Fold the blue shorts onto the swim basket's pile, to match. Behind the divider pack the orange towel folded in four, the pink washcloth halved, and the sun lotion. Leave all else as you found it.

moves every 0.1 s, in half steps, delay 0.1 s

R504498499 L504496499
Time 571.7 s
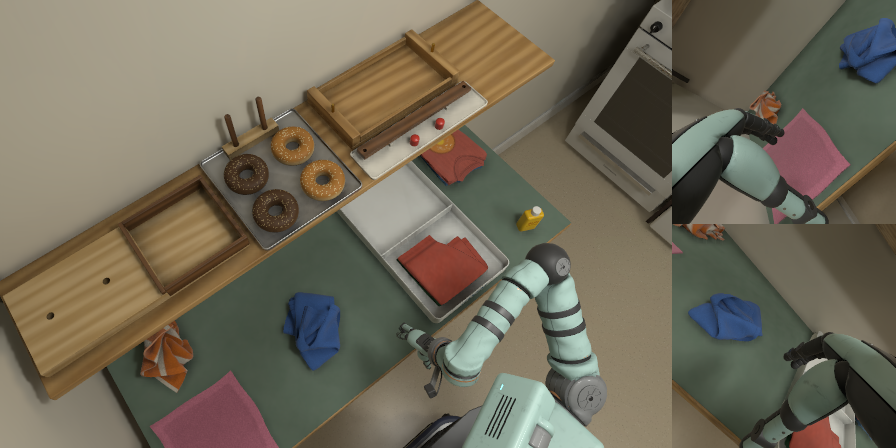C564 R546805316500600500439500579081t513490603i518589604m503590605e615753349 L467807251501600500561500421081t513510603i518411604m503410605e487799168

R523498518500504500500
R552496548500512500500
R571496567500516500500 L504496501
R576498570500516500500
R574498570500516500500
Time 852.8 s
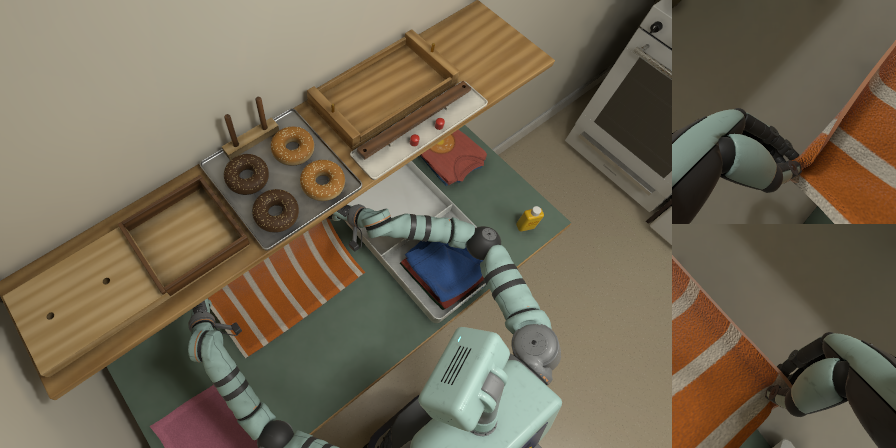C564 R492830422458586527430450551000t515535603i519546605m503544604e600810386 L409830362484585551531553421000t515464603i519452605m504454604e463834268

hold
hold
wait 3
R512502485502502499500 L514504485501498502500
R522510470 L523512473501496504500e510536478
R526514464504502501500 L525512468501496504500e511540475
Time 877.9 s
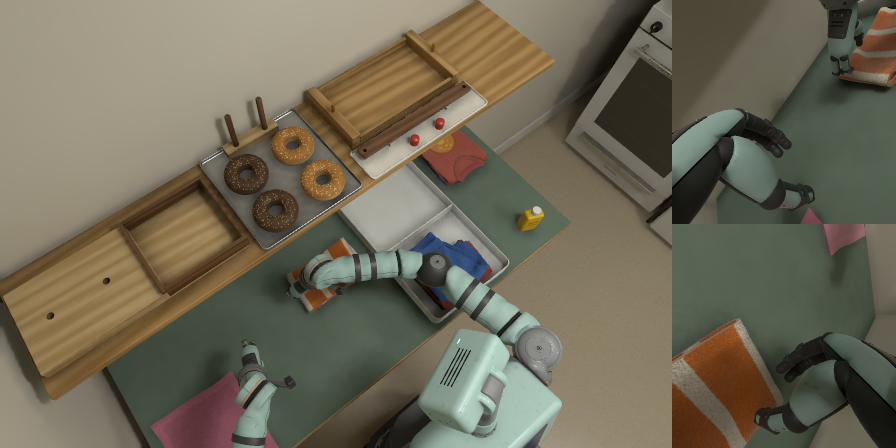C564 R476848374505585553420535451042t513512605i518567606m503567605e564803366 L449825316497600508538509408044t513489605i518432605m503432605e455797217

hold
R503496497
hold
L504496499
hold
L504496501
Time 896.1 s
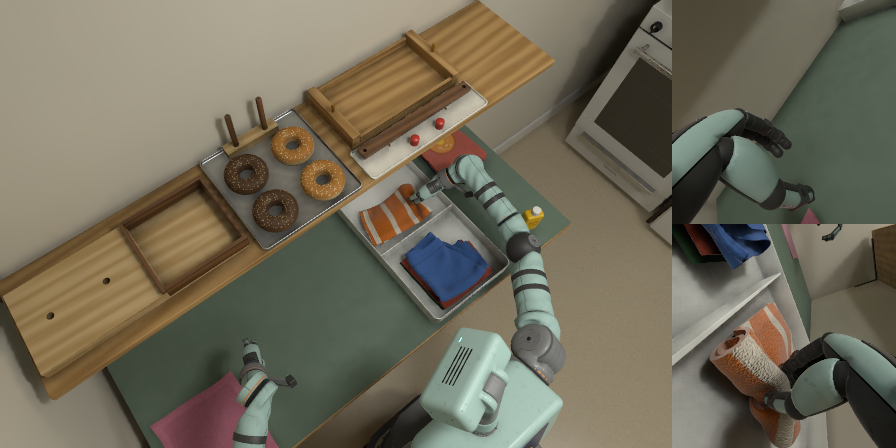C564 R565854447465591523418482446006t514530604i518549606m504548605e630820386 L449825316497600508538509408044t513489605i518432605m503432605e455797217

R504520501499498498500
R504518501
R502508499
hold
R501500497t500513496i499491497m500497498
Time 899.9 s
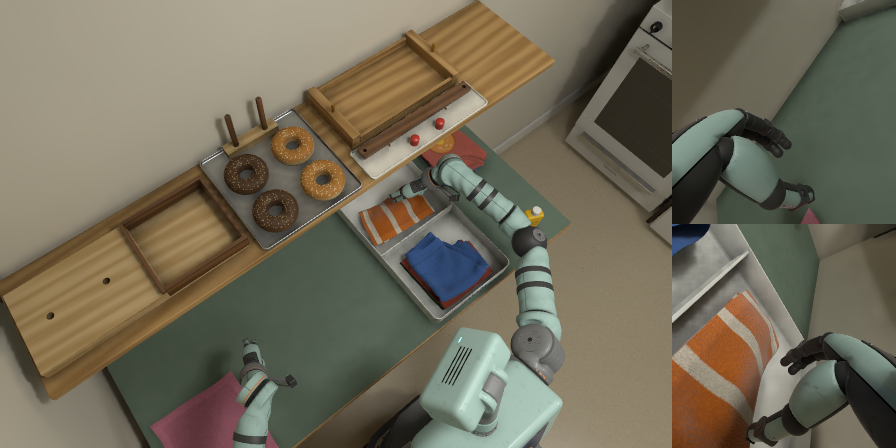C564 R553844444487593535406500466073t512497605i518582605m503582605e631812388 L449825316497600508538509408044t513489605i518432605m503432605e455797217

Rm500502500
R501496497
hold
R501500497i500499500
R506512498500492500500t500501500m500499500
R510526499497482499500t500502500i500498500m500498500
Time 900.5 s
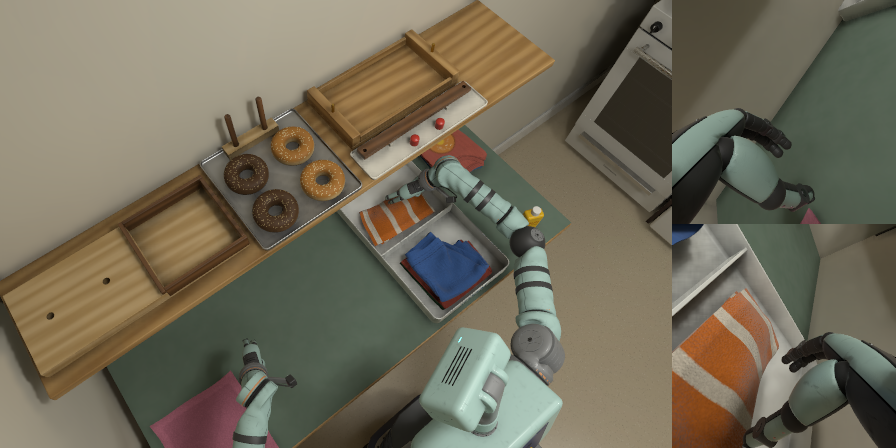C564 R553844443487593535406500465076t512495605i518583605m503583605e630813388 L449825316497600508538509408044t513489605i518432605m503432605e455797217

R512530498497478499500t500505501i500496501
R510530499497480499500t500501500i500499500
R508524497497488499500
R503518497
R502514499
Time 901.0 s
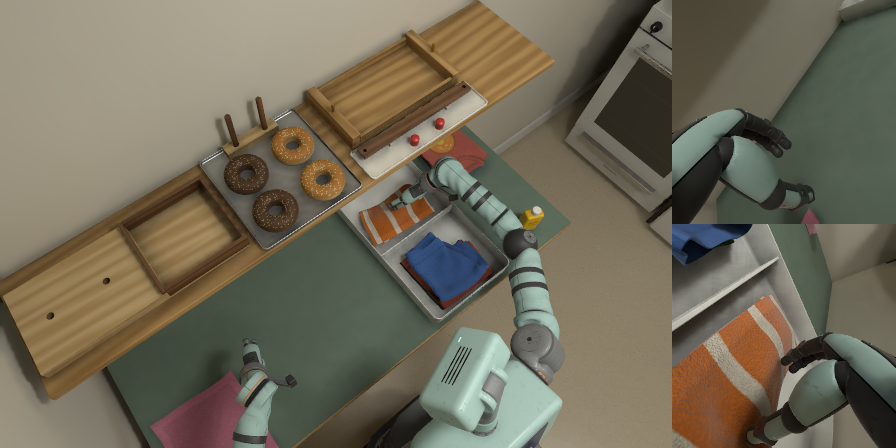C564 R555853443483594530413500451071t512497605i518581605m503582605e627817388 L449825316497600508538509408044t513489605i518432605m503432605e455797217

R500514500
R499514498
R499514498
R500514500
R502514499
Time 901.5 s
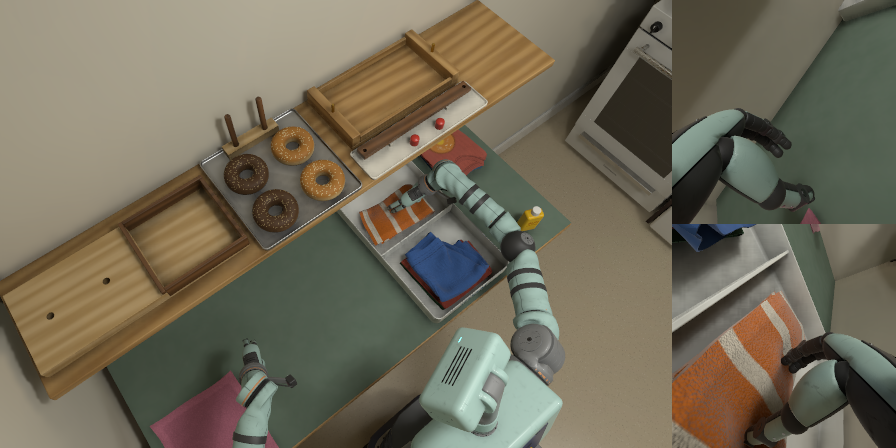C564 R554858444483594530413500451071t512497605i518581605m503582605e625819387 L449825316497600508538509408044t513489605i518432605m503432605e455797217

R502510499
hold
Rt501499500i500501501
hold
R502502499
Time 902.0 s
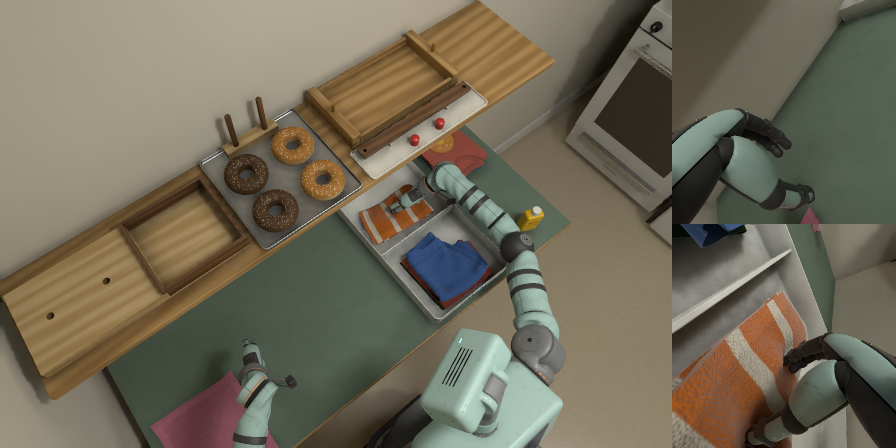C564 R554858444482594530413499451071t512498605i517581606m503582605e625820387 L449825316497600508538509408044t513489605i518432605m503432605e455797217

R501488496501502497500t502499499i501501500
R498474494501504497500t501504500i501499500m500498500
R496464493499506498500t501512501i501495501m500496500e503478503
R495458491500506500500t500517501i500490501m500493500
R497456491500506500500t500510501i500493500m500495500
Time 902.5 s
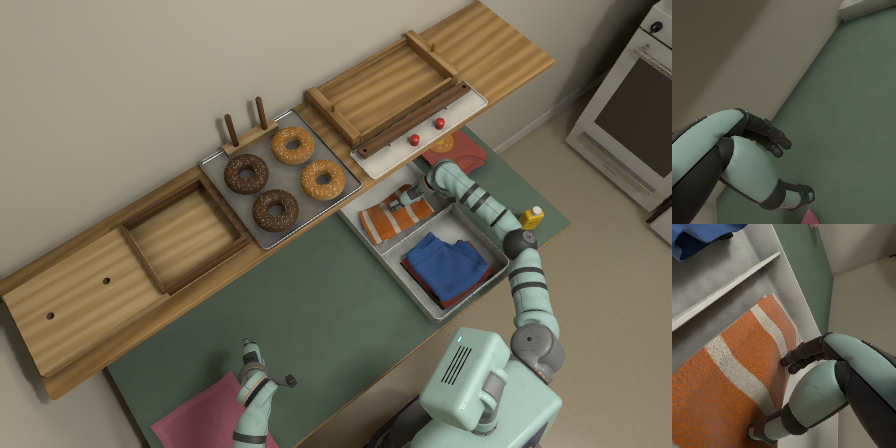C564 R553852443485594531411501454058t513506605i518577607m503578605e627815388 L449825316497600508538509408044t513489605i518432605m503432605e455797217

R499462490500506500500t500491499i500505499m500504500
R500476494
hold
R499496498
hold
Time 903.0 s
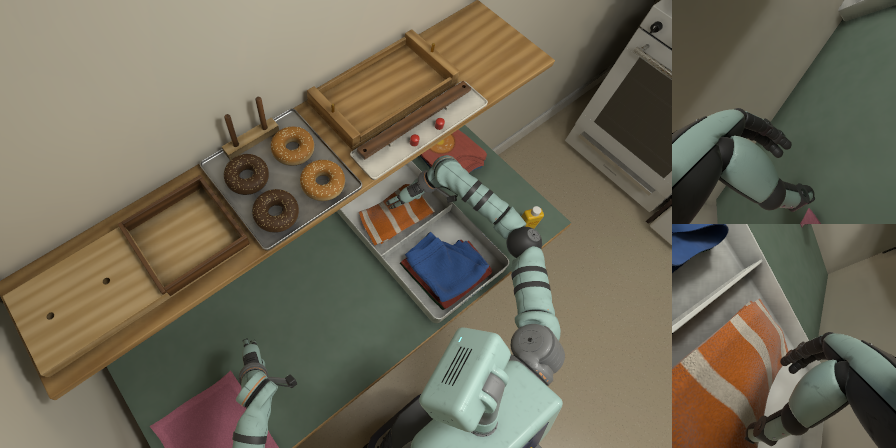C564 R553847442486594531410501457071t513498605i518581606m503582605e628813388 L449825316497600508538509408044t513489605i518432605m503432605e455797217

R504496499t500502500i500499500m500497500
R518498503500502506500i500501500m500499500
R532502508500506513500t500509501i500496501m500497500
R539502510501506515500t500504500i500497500m500496500
R541502510501506515500t500504500i500495499m500495500
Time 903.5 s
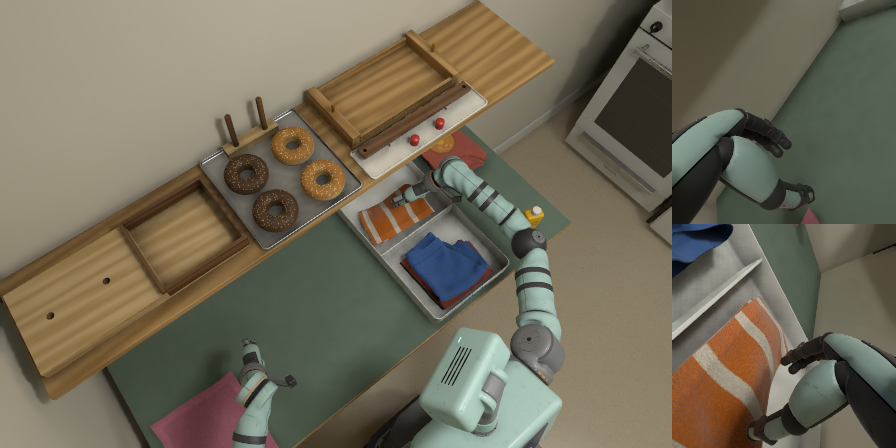C564 R558847444480593532409494460063t513504605i518579606m503579605e634815387 L449825316497600508537509408044t513489605i518432605m503432605e455797217

R539502510499506515500i500494499m500495500
R537502511499506515500t500503500i500497499m500495500
R537502511501506515500t500503500i500496500m500495500
R537504509501506515500t500503500i500495500m500495500
R525512504501504508500t500503500
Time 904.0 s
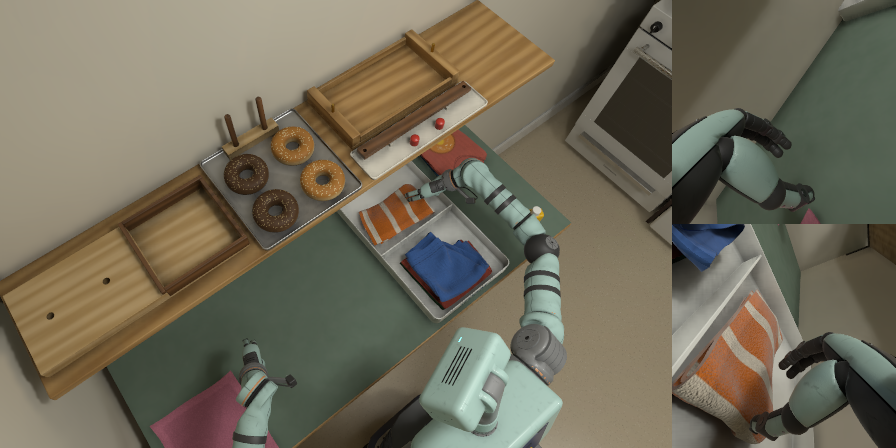C564 R568849447468589532408480465052t513507605i518572605m503571605e643819384 L449825316497600508538509408044t513489605i518432605m503432605e455797217

R513520500i500498500m500499500
R508522497t500510499i500494499m500497499
R506522498t500499500i500499500m500499500
R505522496t500507499i500494499m500496499
R503522497t500497500i500502500m500501500
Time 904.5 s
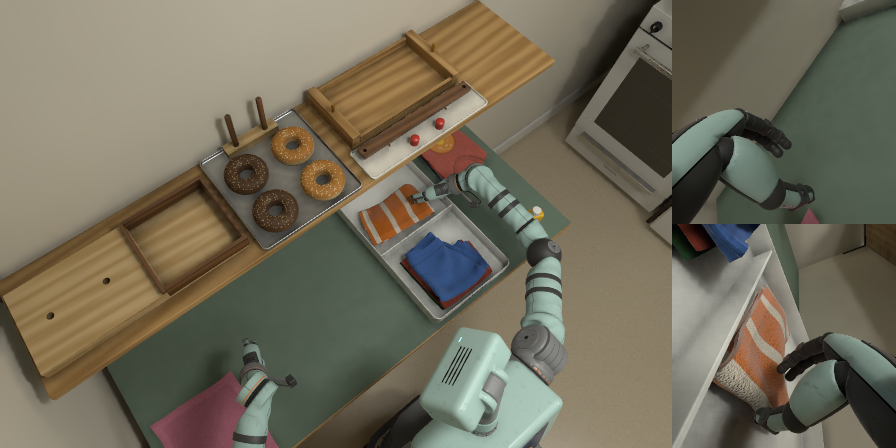C564 R570855447468589533408480466043t513511605i518567605m503568605e644823382 L449825316497600508538509408044t513489605i518432605m503432605e455797217

R501520497m500501500
R501518496
R501510496
hold
Ri500500501
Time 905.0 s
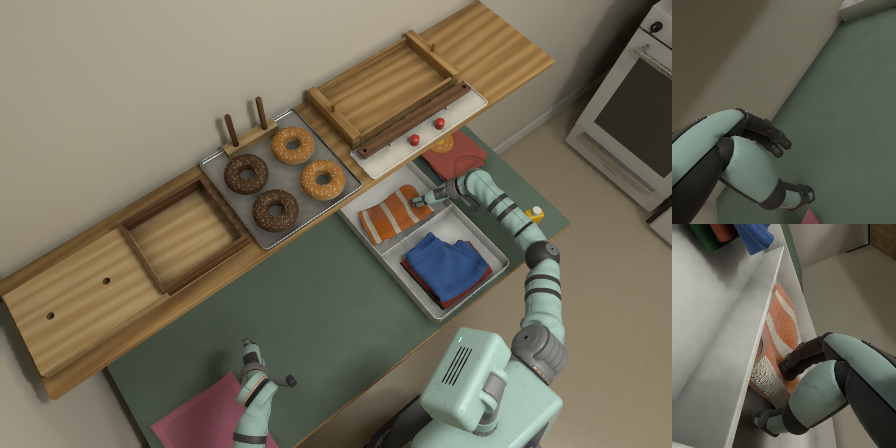C564 R570860447468589533408480466046t513510604i517569606m503569605e644825382 L449825316497600508538509408044t513489605i518432605m503432605e455797217

hold
Rt500503500i500497500m500498500
R499500498t500505500i500495500m500495500
R495502497501500502500m500493500e494498502
R494502496t500505500i500495500m500495500
R494500496t500506500i501493500m500494500
R496500495t500511500i501489500m500493500
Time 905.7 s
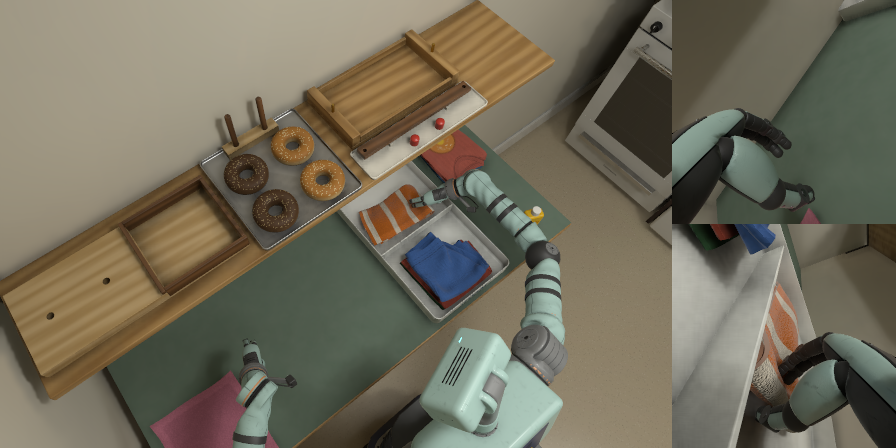C564 R569860447467588533409479466034t513516605i517563605m503562605e644824382 L449825316497600508538509408044t513489605i518432605m503432605e455797217

R496500495t500504499i500496499m500498500
Rt501513497i500491498m500495499
Rt502520494i500485496m500492498
Rt502519494i500485496
Rm500494498
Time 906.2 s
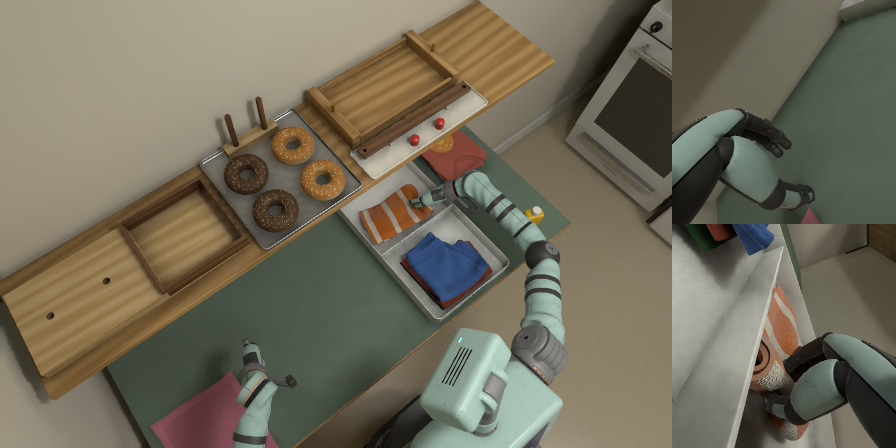C564 R568860446467588533409479465009t514532602i518553604m503554604e644825382 L449825316497600508538509408044t513489605i518432605m503432605e455797217

Rt501511496i499489497m500494499
hold
Rt501511496i500488497
Rt501513495i500487496m501493498
hold
R502500499t501514495
R502488499i499487495m500493497
R499476498499498498500t501515494
R497468497
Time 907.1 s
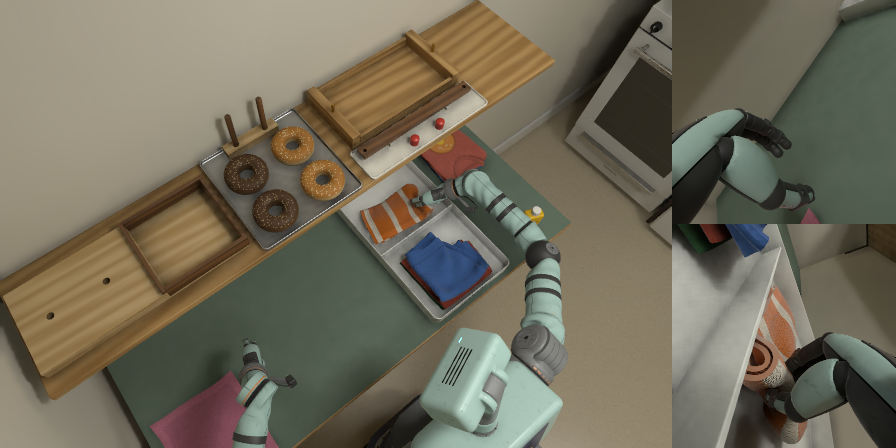C564 R568858446467589533409479465007t513532602i517551605m504551605e644823382 L449825316497600508538509408044t513489605i518432605m503432605e455797217

R497464497500498500500i500486495
R499464496
R499464496500498500500
R497464497m500493497
R494464496500498500500
